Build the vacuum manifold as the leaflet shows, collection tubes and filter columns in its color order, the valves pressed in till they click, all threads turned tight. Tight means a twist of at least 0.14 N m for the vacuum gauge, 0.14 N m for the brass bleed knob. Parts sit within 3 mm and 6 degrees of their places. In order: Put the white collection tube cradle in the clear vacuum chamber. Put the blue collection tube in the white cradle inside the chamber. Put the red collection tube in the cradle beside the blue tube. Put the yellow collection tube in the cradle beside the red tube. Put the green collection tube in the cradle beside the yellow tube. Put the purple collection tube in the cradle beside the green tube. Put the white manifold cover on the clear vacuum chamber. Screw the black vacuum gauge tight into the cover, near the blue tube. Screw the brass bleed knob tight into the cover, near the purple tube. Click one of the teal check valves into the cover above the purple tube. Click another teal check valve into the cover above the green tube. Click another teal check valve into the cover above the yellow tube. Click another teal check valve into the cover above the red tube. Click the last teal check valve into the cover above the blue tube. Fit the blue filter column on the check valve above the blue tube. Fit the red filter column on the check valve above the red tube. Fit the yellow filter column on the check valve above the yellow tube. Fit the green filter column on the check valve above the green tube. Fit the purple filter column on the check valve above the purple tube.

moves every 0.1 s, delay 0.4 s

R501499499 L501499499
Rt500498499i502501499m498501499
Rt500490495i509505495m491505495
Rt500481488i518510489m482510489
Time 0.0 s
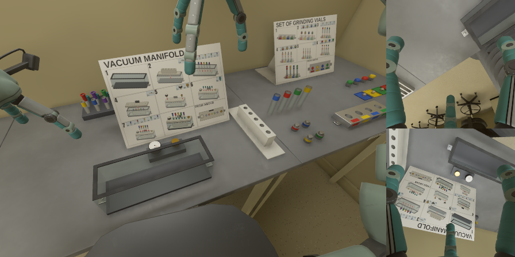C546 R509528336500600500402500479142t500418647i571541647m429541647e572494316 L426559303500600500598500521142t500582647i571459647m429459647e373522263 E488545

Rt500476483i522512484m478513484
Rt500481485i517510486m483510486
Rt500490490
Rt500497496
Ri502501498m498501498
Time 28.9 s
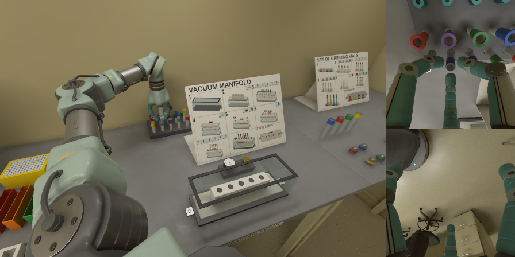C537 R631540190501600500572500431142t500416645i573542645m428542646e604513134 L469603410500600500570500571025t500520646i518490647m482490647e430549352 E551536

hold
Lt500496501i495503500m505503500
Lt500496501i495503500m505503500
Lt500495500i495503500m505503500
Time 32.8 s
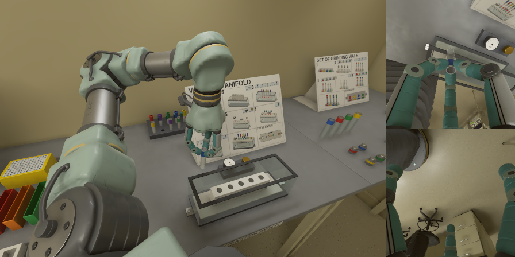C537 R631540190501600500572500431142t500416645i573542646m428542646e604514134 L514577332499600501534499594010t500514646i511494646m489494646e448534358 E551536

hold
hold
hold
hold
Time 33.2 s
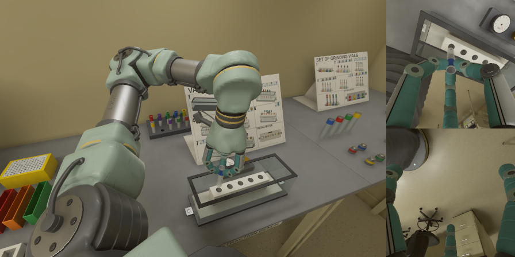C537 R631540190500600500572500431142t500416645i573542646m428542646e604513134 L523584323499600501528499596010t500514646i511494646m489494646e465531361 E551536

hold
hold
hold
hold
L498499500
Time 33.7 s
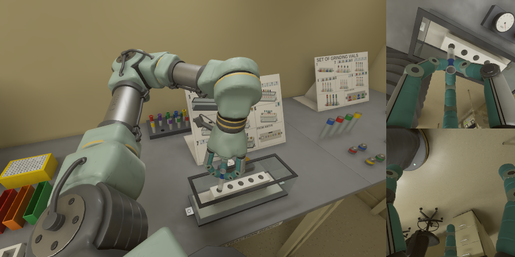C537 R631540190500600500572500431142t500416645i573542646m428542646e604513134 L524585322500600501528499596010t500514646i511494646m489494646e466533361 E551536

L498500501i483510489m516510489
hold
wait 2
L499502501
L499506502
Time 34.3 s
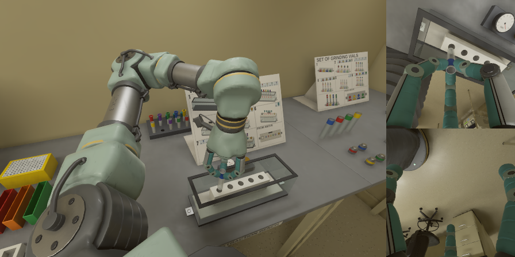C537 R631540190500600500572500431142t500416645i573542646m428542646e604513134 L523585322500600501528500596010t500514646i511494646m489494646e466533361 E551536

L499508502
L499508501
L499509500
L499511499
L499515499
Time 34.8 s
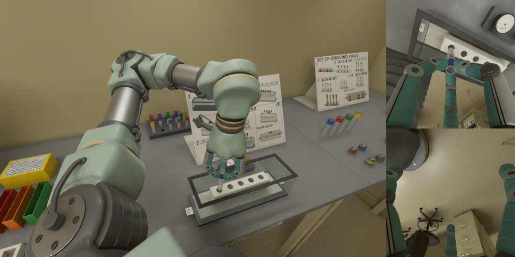C537 R631540190500600500572500431142t500416645i573542646m428542646e604513134 L523586323500600500528500596010t500514646i511494646m489494646e465534362 E551536

L499519499
L499521499
L499520500
L499516500
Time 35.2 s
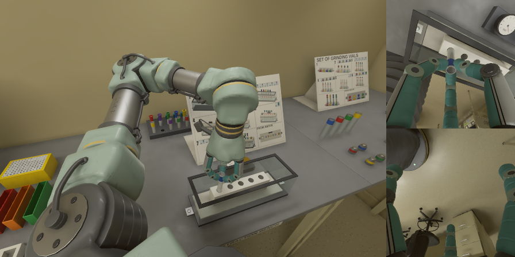C537 R631540190500600500572500431142t500416645i573542646m428542646e604513134 L523590323500600500528500596010t500514646i511494646m489494646e465536362 E551536

L499511500
hold
hold
hold
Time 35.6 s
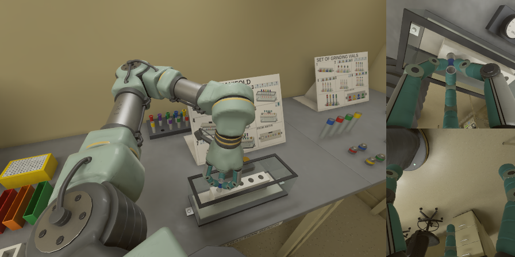C537 R631540190500600500572500431142t500416645i573542646m428542646e604513134 L524597323500600500528500596010t500514646i511494646m489494646e466540363 E551536

Lt500490495i487507493m513507493
Lt500497499i496503498m505502498
Lt500501500i501500500m499500500
Lt500502500i502499500m498499500
Lt500503499i503498499m497499499
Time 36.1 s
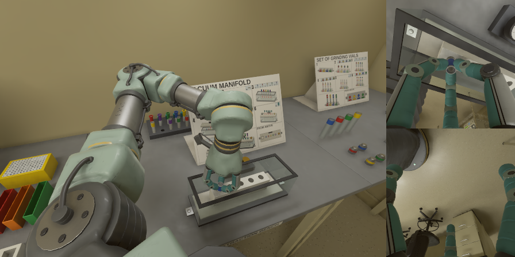C537 R631540190500600500572500431142t500416645i573542646m428542646e604513134 L524600323500600500528500596010t500514646i511494646m489494646e466541363 E551536

Lm498499499
Lt500502500i502499500
Li502499501m498498501
hold
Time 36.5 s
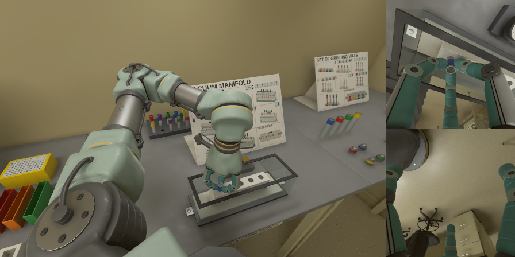C537 R631540190500600500572500431142t500416645i573542646m428542646e604513134 L524600323500600500528500596014t500516646i513493647m487493647e466541363 E551536

hold
L498485499t500502500i502499500m498498500
L497469497
L495451494i502499500m498499500
L490442490e497467493
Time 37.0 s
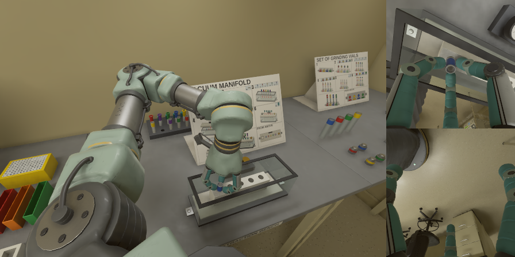C537 R631540190500600500572500431142t500416645i573542646m428542646e604513134 L524600323500600500528500596020t500518646i515491647m485491647e466541363 E551536

L481441494500502500500
L470447502500505501500
L460467519500509501500
L453486534500512500500
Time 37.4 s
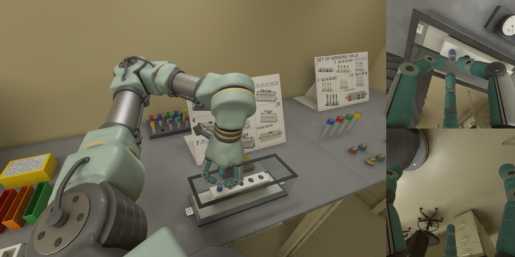C537 R631540190500600500572500431142t500416645i573542645m428542646e604513134 L523589322500600501528499596024t500520646i517490647m483490647e466537362 E551536

L450501544500513500500
L450506547500513500500
L451508547501514501500
L451509547501514501500
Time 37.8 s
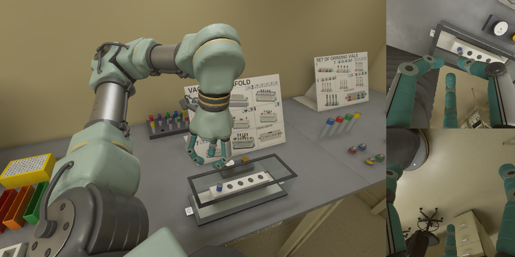C537 R631540190500600500572500431142t500416645i573542646m428542646e604514134 L512573325500600501535499594024t500520646i518490647m482490647e456529359 E551536

L451509547501514501500
L451509547501514501500
L451509547500514501500
L451509547500514501500
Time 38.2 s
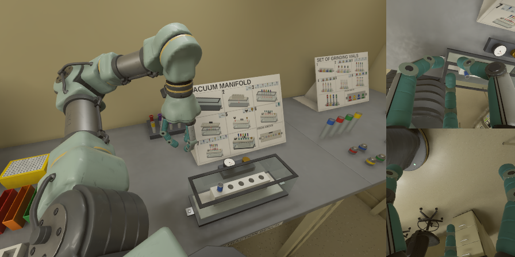C537 R631540190501600500572500431142t500416645i573542646m428542646e604514134 L495575341501600500550499587024t500520646i518490647m482490647e433540353 E551536

Re501501501 L451509547500514501500e476508480
L454508549501514501500e480500484
L466509554502514501500
L482510558502513501500
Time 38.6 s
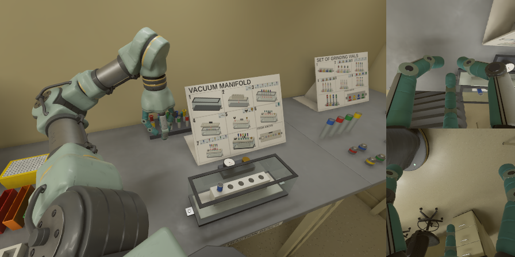C537 R631540190501600500572500431142t500416645i573542646m428542646e604514134 L478578358501600499564500577024t500520646i518490647m482490647e419552346 E551536

L508512558502511501500
L528512556501509501500
L542511552501508501500
L546510550501507501500
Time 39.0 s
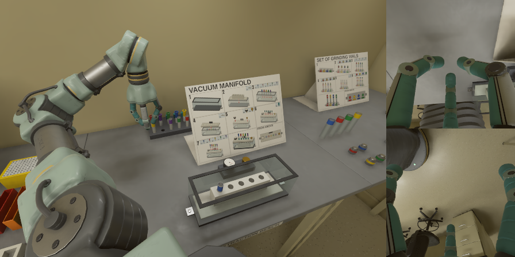C537 R631540191501600500572500431142t500416645i573542646m428542646e605514134 L464582376501600499576500565024t500520646i518490647m482490647e412554340 E551536

L547510549502506500500
L547511549502506500500
L547512548502506500500
L545514546502506500500
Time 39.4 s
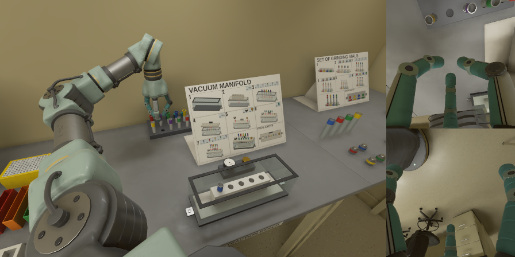C537 R631540191501600500572500431142t500416645i573542646m428542646e605514134 L473586395500600498583501556024t500520646i518490647m482490647e423550348 E551536

L536519536502505500500
L525522524
L513517511
L505508503501501500500
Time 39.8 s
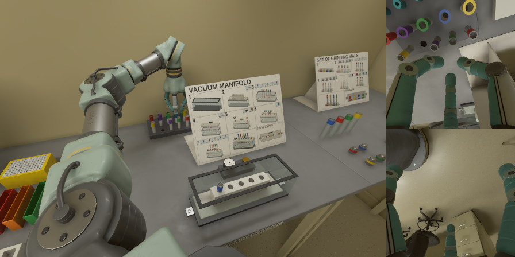C537 R631540190501600500572500431142t500416645i573542646m428542646e604514134 L489591412500600499587500550024t500520646i518490647m482490647e443546358 E551536

L501501500
hold
hold
hold
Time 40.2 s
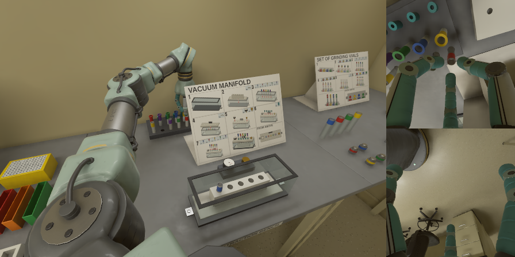C537 R631540190500600500572500431142t500416645i573542646m428542646e604514133 L497597421500600499588500547024t500520646i518490647m482490647e458547362 E551536

hold
hold
hold
hold
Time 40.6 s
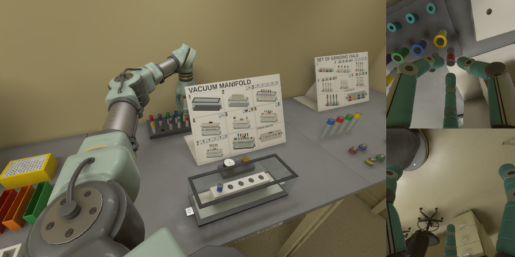C537 R631540190501600500572500431142t500416645i573542646m428542646e604514133 L497598421500600500589500546024t500520646i518490647m482490647e459547362 E551536

hold
L500498498
hold
L500497498
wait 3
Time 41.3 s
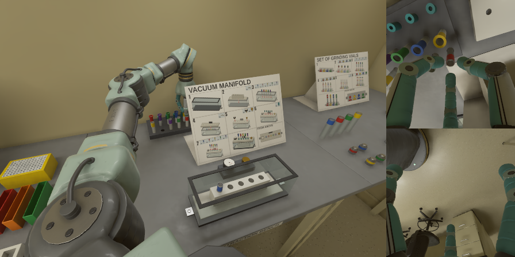C537 R631540190501600500572500431142t500416645i573542646m428542646e604514133 L498598421500600500589500546024t500520646i518490647m482490647e459548362 E551536

L499502497
L499506496
L499511496
L499513497
L500513498
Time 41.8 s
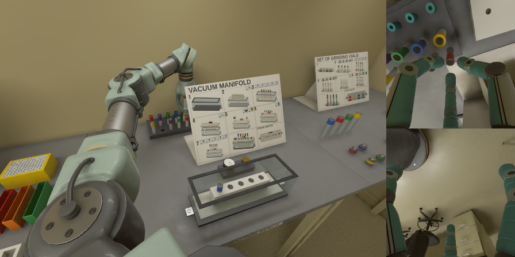C537 R631540190501600500572500431142t500416645i573542646m428542646e604514133 L498597421500600500589500546024t500520646i518490647m482490647e459547362 E551536

L500510499
L500505499
hold
hold
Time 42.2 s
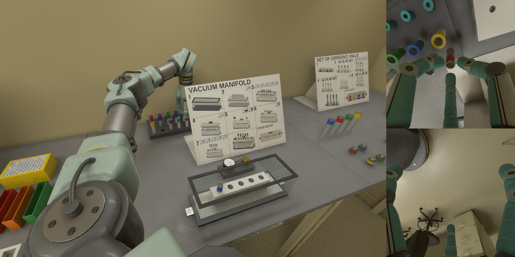C537 R631540190501600500572500431142t500416645i573542646m428542646e604514133 L497602420500600500589500546024t500520646i518490647m482490647e457549362 E551536

Lt500497501i496502500m504502500
Lt500496501
Lt500496500i495502500m505503500
Lt500494500i495503500m505503500
Lt500494500i495503500m505503500
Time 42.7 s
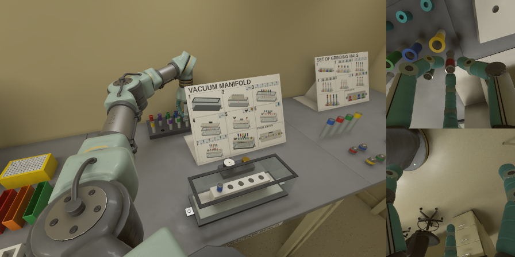C537 R631540190501600500572500431142t500416645i573542646m428542646e604514133 L497604420500600500589500546024t500520646i518490647m482490647e457551362 E551536

Li495503500m505503500
Lt500497498i495503497m505503497
Lt500492495i488507492m512507492
Lt500487492i482510488m518510488
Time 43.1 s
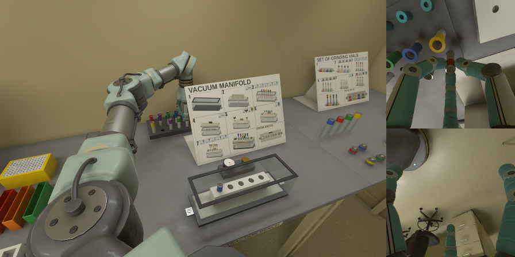C537 R631540190501600500572500431142t500416645i573542646m428542646e604514133 L497604420500600500589500546015t500516647i513492647m487492647e457551362 E551536

Lt500486492i482510488m518510488
Li483510489m517509489
Lm517510489
hold
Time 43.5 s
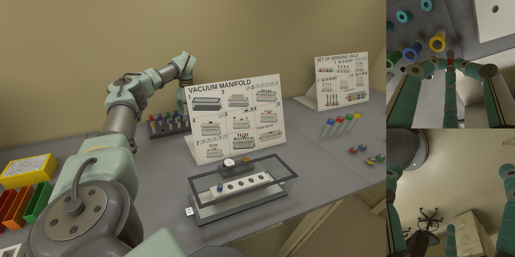C537 R631540190501600500572500431142t500416645i573542646m428542646e604514134 L497604420500600500589500546011t500514647i512493647m489493647e457551362 E551536

hold
L499485498
L498470497
L494452494
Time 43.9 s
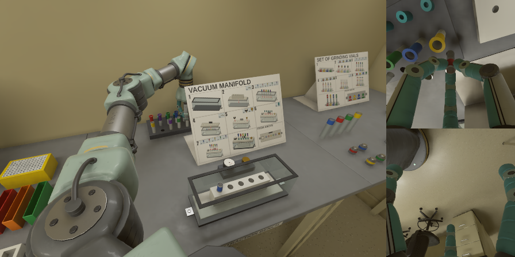C537 R631540190501600500572500431142t500416645i573542646m428542646e604514133 L497604420500600500589500546010t500513646i511493646m489494646e457551362 E551536

L488442489
L483437484
L479437480500501500500
L477439479e483466490
L478440477500502501500e483461487
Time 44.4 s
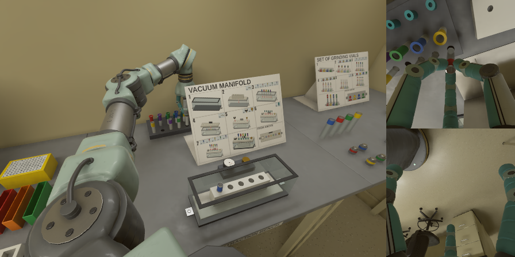C537 R631540190501600500572500431142t500416645i573542646m428542646e604514133 L497596419500600500589500546010t500513646i511494646m489494646e457547362 E551536

L481441473e484459485
L486444465e482463483
L496455455499501500500e480474484
L507469446e480485487
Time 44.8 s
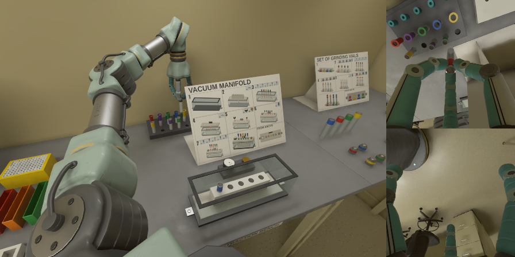C537 R631540190501600500572500431142t500416645i573542646m428542646e604514133 L490574413501600500589499545010t500513646i511494646m489494646e450537359 E551536

L518487442499502500500
L527502442
L532514444
L535520446e504513506
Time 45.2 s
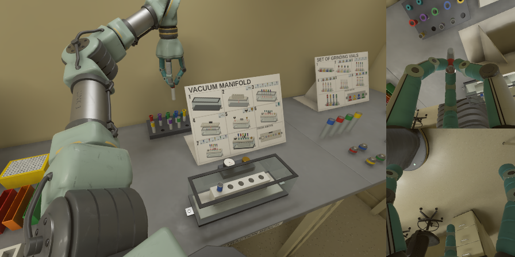C537 R631540190500600500572500431142t500416645i573542646m428542646e604514134 L485555402500600501590500544010t500513646i511494646m489494646e443524353 E551536

L535523447500501500500e508511507
L536524447
L536524446
L536524447
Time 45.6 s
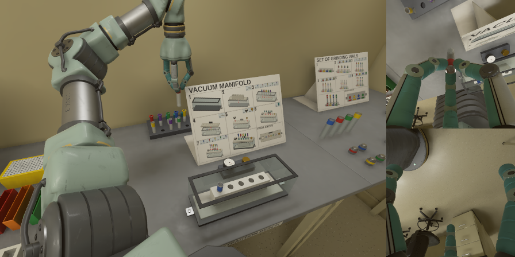C537 R631540190501600500572500431142t500416645i573542646m428542646e605514134 L493554383500600500591500542010t500513646i511494646m489494646e438526352 E551536

L536524447
L536524448499501499500
L537524447
L537525447
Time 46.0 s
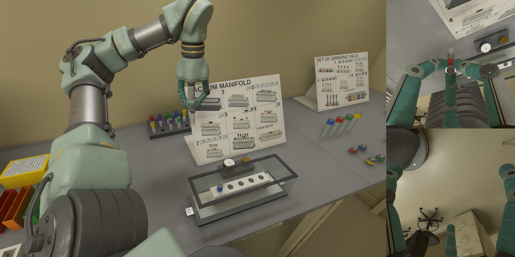C537 R631540190501600500572500431142t500416645i573542646m428542646e604514134 L506562364499600501591500542010t500513646i511494646m489494646e441529355 E551536

L536526448
L534527451
L526528461
L517527473498501498500
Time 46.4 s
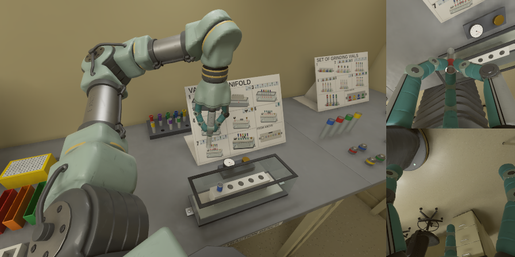C537 R631540190501600500572500431142t500416645i573542646m428542646e604514134 L518571346499600501591501541010t500513646i511494646m489494646e452530358 E551536

L508519486i482509489m516510489
hold
hold
hold
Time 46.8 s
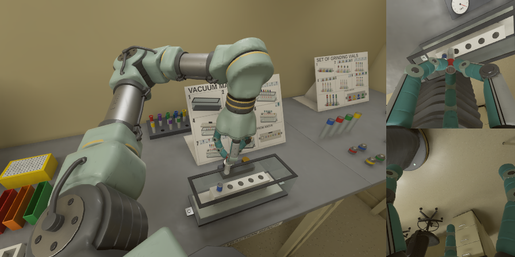C537 R631540190500600500572500431142t500416645i573542646m428542646e604514134 L530581329499600501591501541010t500513646i511494646m489494646e469532361 E551536

L499499500500500500500
hold
hold
hold
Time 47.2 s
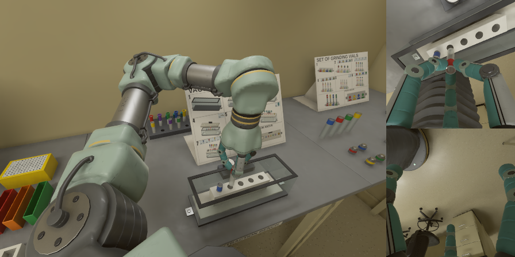C537 R631540190501600500572500431142t500416645i573542646m428542646e604514134 L532586326500600500592500540010t500513646i511493646m489494646e472535362 E551536

hold
L499500501
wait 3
L498502499501500501500
L498505499
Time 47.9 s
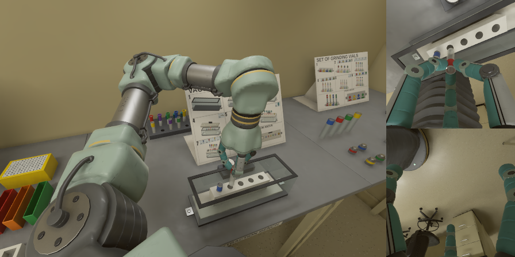C537 R631540190500600500572500431142t500416645i573542646m428542646e604514134 L532586326500600500592500540010t500513646i511493646m489494646e472535362 E551536

L498507499
L498508500
L498509500
L498512499
L499515499
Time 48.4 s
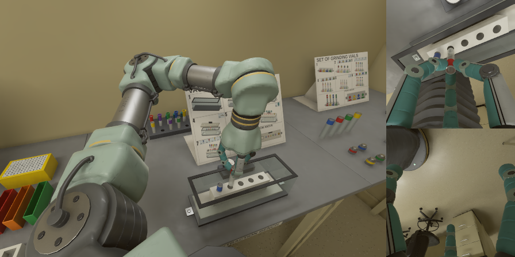C537 R631540190500600500572500431142t500416645i573542646m428542646e604514134 L532587326499600501592501540010t500513646i511493646m489494646e473535362 E551536

L499519499
L499521500
L499520500
L499515500
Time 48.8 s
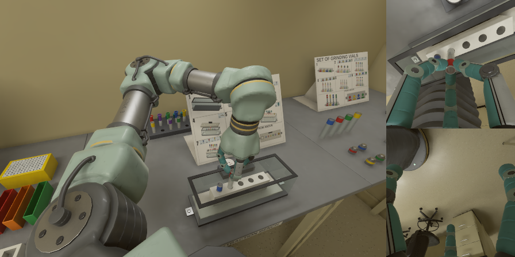C537 R631540190500600500572500431142t500416645i573542646m428542646e604514134 L532590326499600501592501540010t500513646i511493646m489494646e473537363 E551536

L499510499
hold
hold
L499500500
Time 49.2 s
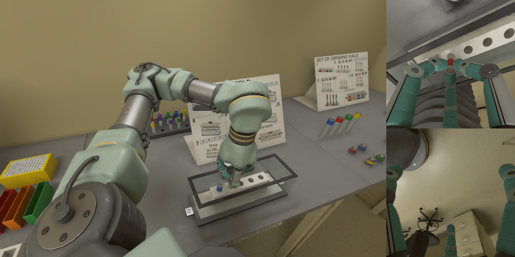C537 R631540190500600500572500431142t500416645i573542646m428542646e604514134 L532598326499600501592501540010t500513646i511493646m489494646e473542363 E551536

Li483510489m517509490
hold
Lt500491496i487508492m513507493
Lt500497499i495503498m504503498
Lt500501500i500499500m499500500
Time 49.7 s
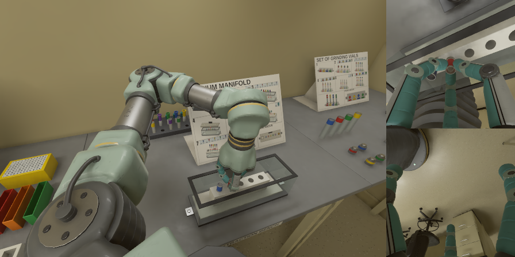C537 R631540190500600500572500431142t500416645i573542645m428542646e604514134 L532601326499600501592500540010t500513646i511493646m489494646e473543363 E551536

Lt500502500i502499500m498499500
Lt500503500i503498500m497499500
Lt500503499m497499499
hold
Lt500501500i502499500m498498500
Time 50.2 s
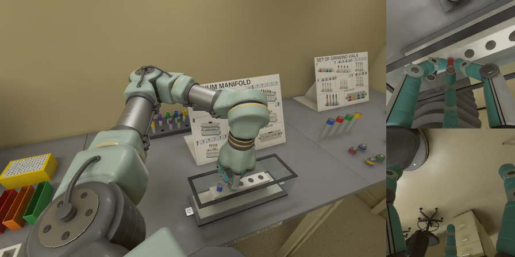C537 R631540190500600500572500431142t500416645i573542646m428542646e604514134 L532601326499600501592500540012t500514647i512493647m488493647e473543363 E551536

Lt500501501
hold
hold
L499485500t500502500i502499500m498499500
